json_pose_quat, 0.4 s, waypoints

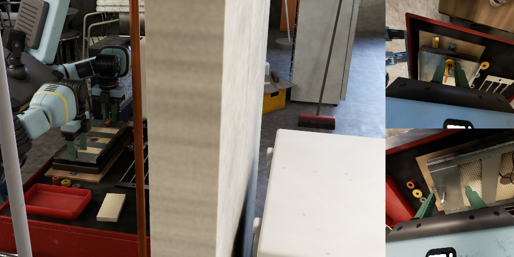R 378 -118 68, 0 0 -100, 0 100 0, 71. L 376 164 70, 0 -1 -100, 100 0 0, 23. Base. Camera 1052 -1462 798, -20 89 -40, 98 22 1
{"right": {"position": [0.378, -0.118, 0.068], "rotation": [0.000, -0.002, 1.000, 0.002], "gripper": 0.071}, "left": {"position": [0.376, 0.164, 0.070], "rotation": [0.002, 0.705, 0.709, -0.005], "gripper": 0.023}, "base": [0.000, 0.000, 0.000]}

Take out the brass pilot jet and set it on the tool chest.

{"left": {"position": [0.386, 0.167, 0.118], "gripper": 0.017}}
